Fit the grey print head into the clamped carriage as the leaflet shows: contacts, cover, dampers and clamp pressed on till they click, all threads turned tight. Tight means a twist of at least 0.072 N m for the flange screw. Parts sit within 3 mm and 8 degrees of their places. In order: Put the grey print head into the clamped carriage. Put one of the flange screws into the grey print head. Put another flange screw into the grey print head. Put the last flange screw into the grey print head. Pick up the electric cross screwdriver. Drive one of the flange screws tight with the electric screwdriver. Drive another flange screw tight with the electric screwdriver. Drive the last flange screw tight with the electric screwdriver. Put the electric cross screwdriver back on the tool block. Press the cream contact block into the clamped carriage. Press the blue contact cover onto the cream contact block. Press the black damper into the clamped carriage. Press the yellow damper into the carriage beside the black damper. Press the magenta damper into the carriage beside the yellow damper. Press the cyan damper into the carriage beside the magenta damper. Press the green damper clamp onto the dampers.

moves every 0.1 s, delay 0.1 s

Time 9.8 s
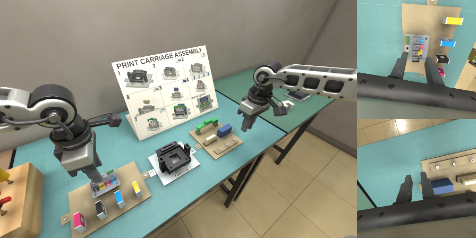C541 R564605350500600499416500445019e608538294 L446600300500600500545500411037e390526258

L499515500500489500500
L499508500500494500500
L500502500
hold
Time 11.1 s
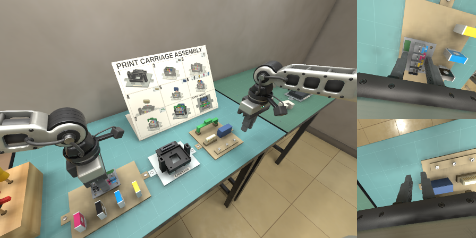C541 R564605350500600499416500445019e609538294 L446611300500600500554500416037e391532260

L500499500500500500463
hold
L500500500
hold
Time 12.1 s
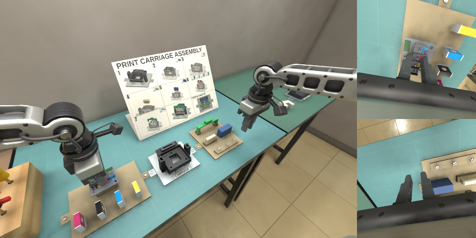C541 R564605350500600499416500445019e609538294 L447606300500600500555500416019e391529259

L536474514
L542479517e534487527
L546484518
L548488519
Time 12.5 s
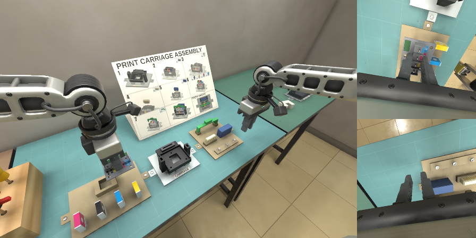C541 R564605350500600499416500445019e609538294 L464594307500600500554500416019e406523271

L548493518
L548497518
L548502519
L545509518
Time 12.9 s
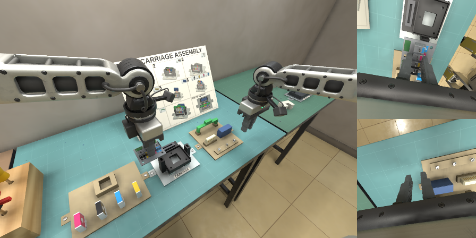C541 R564606350500600499416500445019e609538295 L485592315500600499555500416019e426525281

L532517513
L518522507
L507515503
L501505501
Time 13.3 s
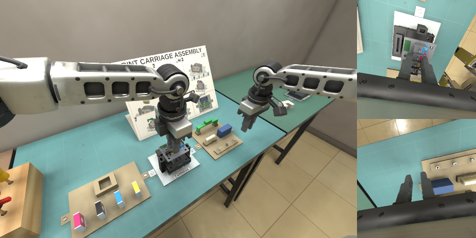C541 R564606350500600499416500445019e608538294 L497598320500600500554500416019e436529284

hold
L499500500
L500501500
L500507500
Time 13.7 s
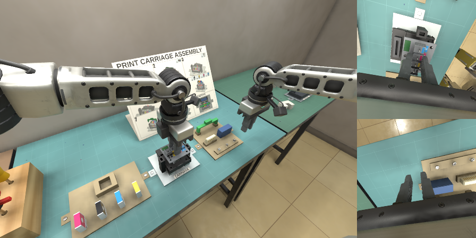C541 R564606350500600499416500445019e609538294 L497600320500600500554500416019e436530284

L499513500
L499514500
L500511500
L500509500
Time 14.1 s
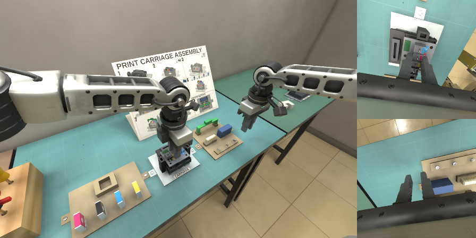C541 R564606350500600499416500445019e609538294 L497605320500600500554500416019e437533284

L500509500
L500509500500499500500
L500508500
hold
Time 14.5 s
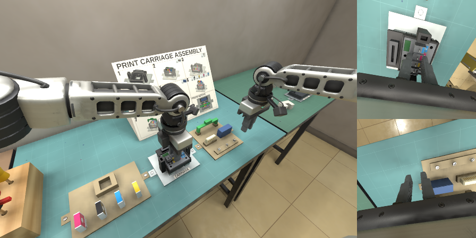C541 R564606350500600499416500445019e608538294 L497609320500600500555500417019e437535285

L500501500
hold
hold
L500501500500500500512
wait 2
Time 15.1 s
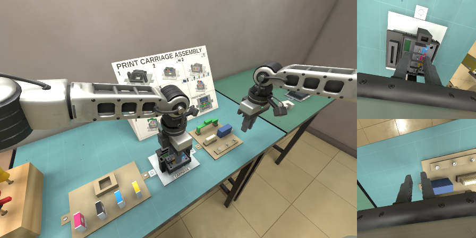C541 R564606350500600499416500445019e609538294 L497609320500600500555500417031e437535285

hold
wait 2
R496500498 L499484500500498500500
R493500496 L497467499500494500500
R491499494 L489459495500488500500
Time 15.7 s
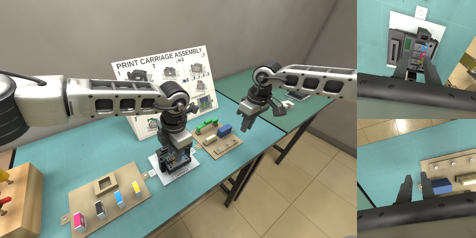C541 R563606349500600499416500445019e608538295 L497602320500600500559500419031e436531284

R490499493 L481458491500484500504
R488499492 L473460488500482500500
R487499492 L468465486499481500506e469473485
R486499491 L464470484499481500500
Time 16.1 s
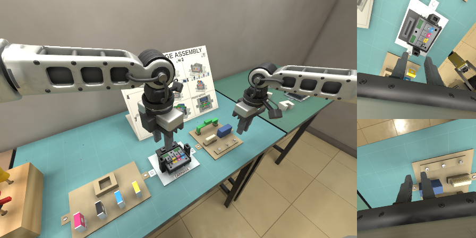C541 R558605345500600499416500445019e608538295 L486585315500600500578500437041e423519279

R485499491 L461473482500482500506
R485500491 L459476481500482500500
R485501490 L458478482499482501506
R485501490 L458480481499482500500
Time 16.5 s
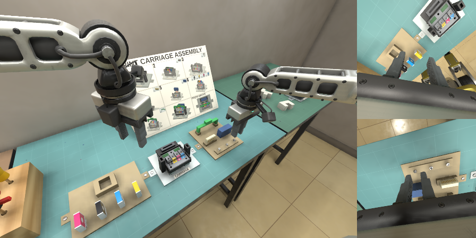C541 R552605342500600499416500445019e607538296 L470575308500600501591500458053e411513271

R486501491 L458482481499481500506
R485501491 L457484480499481500500
R485501491 L456485480499482501505
R486502491e495497505 L456486480500482501500e473497462
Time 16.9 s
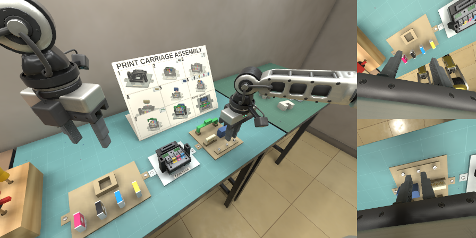C541 R545605337500600499416500445019e604538299 L449566298500600500599500490064e392510253

R486503491 L455487481500482500500e475499460
R487504492 L455489480499482500500
R489506493 L455490480499482500500
R491506494 L455491480499481501500
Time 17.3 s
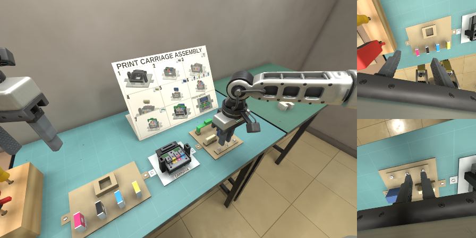C541 R539607333500600499416500445019e602538301 L429561289501600500598499518064e381512234

R493506495 L455492480500481501500
R496507497501500500500 L455494480500482501500
R498506499 L456496480500483500500
R499503499 L463501484499485500500
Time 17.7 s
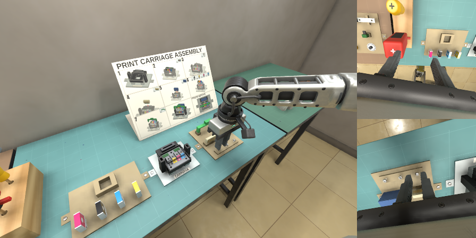C541 R537610332500600500416501445019e601539302 L411558281500600500591500542064e376517221

L473505488499488501500
L486505494500494501500
L496502498
R500500501
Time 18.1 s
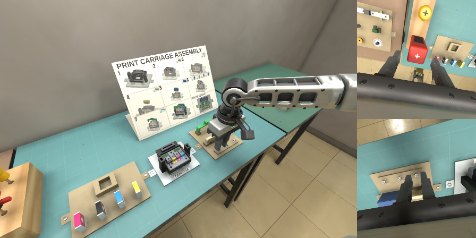C541 R537610332500600500416500445019e601539302 L402560276500600500584500554064e374522212

hold
R500501500
R500506500
R500511501
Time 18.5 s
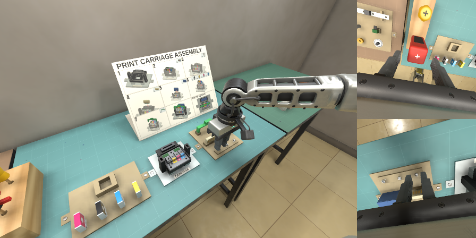C541 R537611332500600500416500445019e600539302 L402560276500600500584500554064e374522212

R500509501
R500505501
R500502500 L500500500500499500500
R500501500
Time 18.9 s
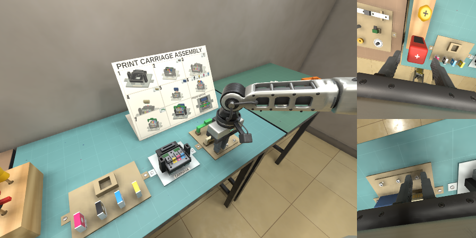C541 R537614332500600500416500445019e600540303 L402560276500600500584500554064e374522212

R500500500499500500494
hold
hold
hold
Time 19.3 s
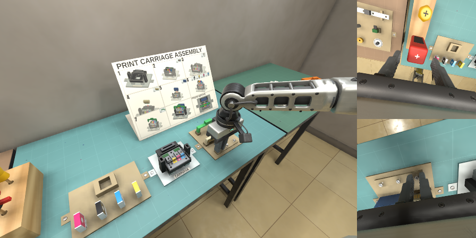C541 R537614332500600499416500445013e600540303 L402560276500600500584500555064e374522212

R500500500501500500495
hold
hold
hold
R497487500
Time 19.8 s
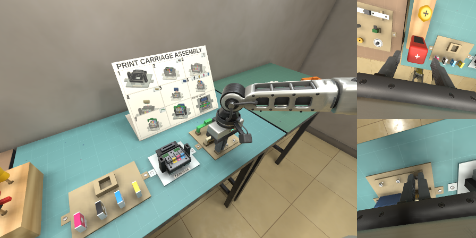C541 R537614332500600500416500445009e600540303 L402560276500600500584500555064e374522212

R492474499
R480468497
R468468494
R460473493 L499500500
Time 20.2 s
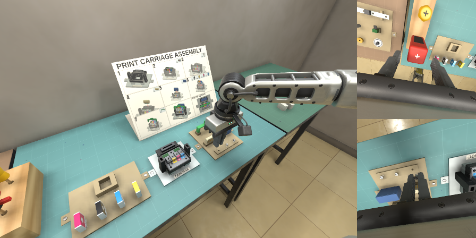C541 R530603331500600500416500445009e595536306 L402560276500600500584500555064e374522212

R455480493e467488520
R452486493 Le501496499
R451493492
R452504491
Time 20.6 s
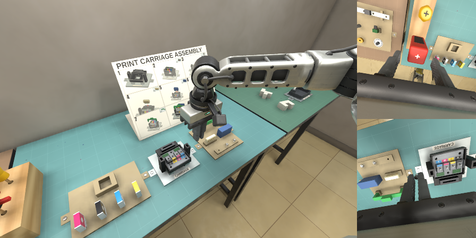C541 R510595328501600500416501445009e578532315 L401559276500600500584500555064e374521211

R456514492
R471521495500500501500
R486524498
R496515500
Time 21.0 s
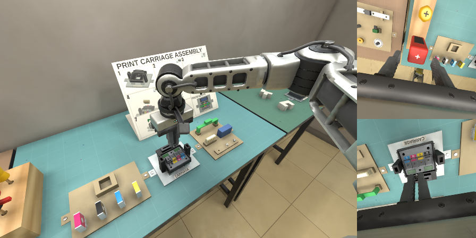C541 R495600325501600500416500445009e566535318 L402560276500600500584500555064e375521211

R499505500
L500500500
hold
hold
R500503500
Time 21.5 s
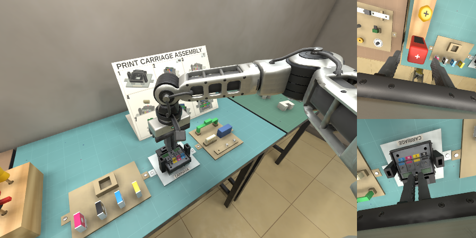C541 R494604325500600500416500445009e565538318 L401560276500600500584500555064e374521211

R500505500
R500506500
R500505499
R500505499
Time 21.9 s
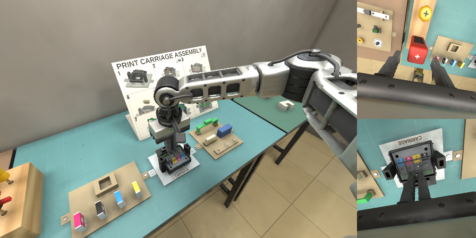C541 R494606325500600500416500445009e565538318 L401560276500600500584500555064e374521211

R499504500
hold
R500501500
hold
hold
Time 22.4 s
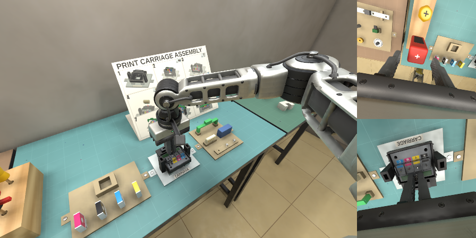C541 R494608325500600500416500445009e565539319 L402560276500600500584500555064e374521211

R500500500500500500506
hold
hold
R500499500
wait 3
R501486501
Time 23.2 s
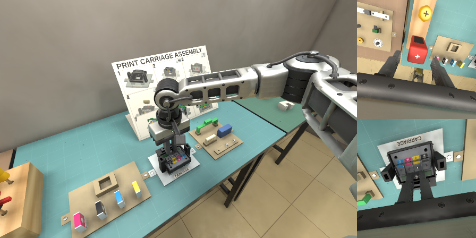C541 R494607325500600500416500445015e565539319 L402560276500600500584500555064e374521211

R505474502
R519473504
R534480508499500500503
R543489510
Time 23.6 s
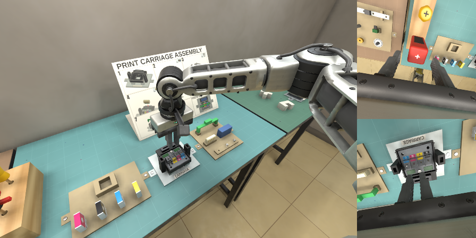C541 R500598326500600500416500445016e573534317 L402560276500600500584500555064e374521211

R546497511
R546504511e538498483
R545508511
R544510511
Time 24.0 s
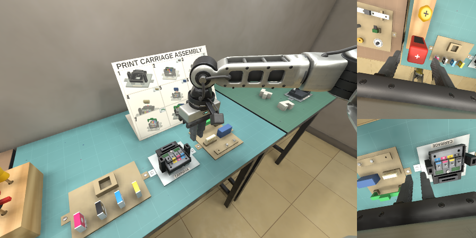C541 R520597331500600499416499445018e590534309 L401559276500600500584500555064e374521211

R544513511500500499503
R543517511
R539520509
R529522507
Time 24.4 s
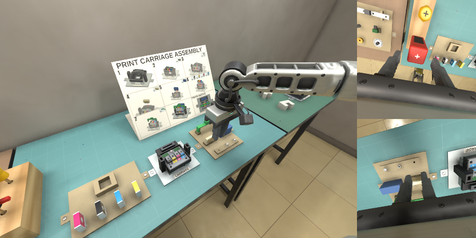C541 R536602336500600499416500445021e600536303 L401559276500600500584500555064e374521211

R517520504
R508512502
hold
hold
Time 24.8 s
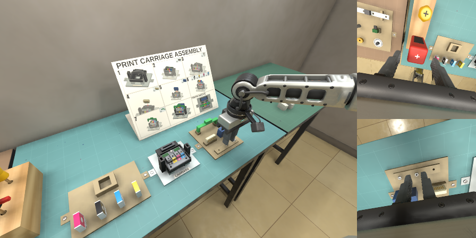C541 R546610338500600499416500445021e604539299 L402559276500600500584500555064e374521211

R499500500
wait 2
R499506500
R499511500501500500500
R500509500
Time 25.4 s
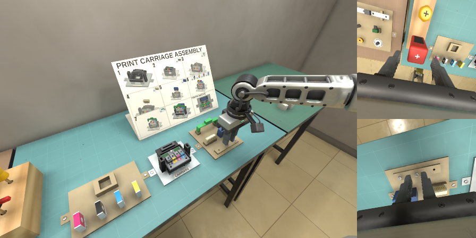C541 R545612338500600500416500445021e604540300 L401559276500600500584500555064e374521211

R500505500
hold
hold
R500500500500500500493
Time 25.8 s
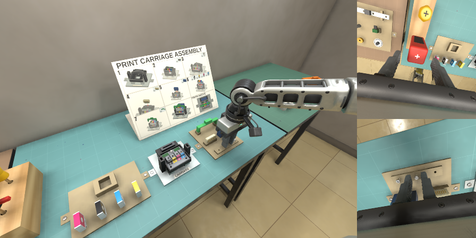C541 R545614338500600500416500445021e603540300 L402559276500600500584500555064e374521211

hold
hold
hold
R500500500500500500495
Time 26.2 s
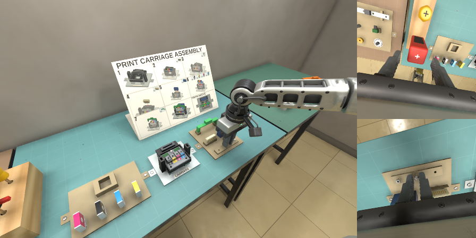C541 R545614338500600500416500445014e603540300 L402559276500600500584500555064e374521211

hold
hold
hold
R496487498
R490473495
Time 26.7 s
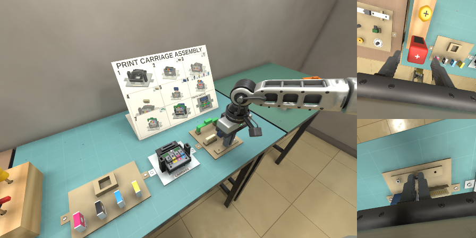C541 R545613338500600500416500445009e603540300 L401559276500600500584500555064e374521211

R479468489500500500497e495488506
R469468484e487487511
R462472481e482489515
R459477479e475489518
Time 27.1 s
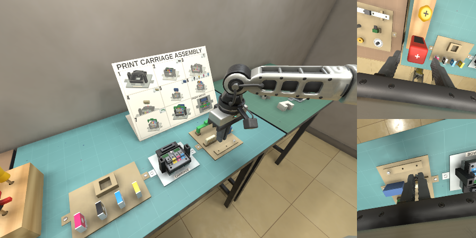C541 R532598331500600501416501445008e598535304 L401560276500600500584500555064e374521211

R457480478e472490519
R456482477e469492519
R455487476e463493519
R455491477e462492517
